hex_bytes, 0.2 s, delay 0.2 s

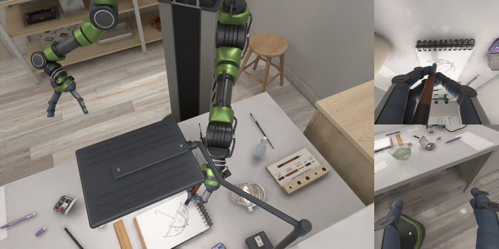R -527 828 701, 7 67 -74, -100 3 -7, 126, tips 0 -75 146, 12 74 147, -12 74 147. L -1 830 326, -47 85 -24, 35 -7 -93, 0, tips 0 4 145, 12 -15 147, -12 0 144. Base. Camera 922, -2 80 60, 100 3 0

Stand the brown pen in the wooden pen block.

80080080080080080000080080080080080080080080080084E7EC803800800800FED800800800800800800800800800800800800
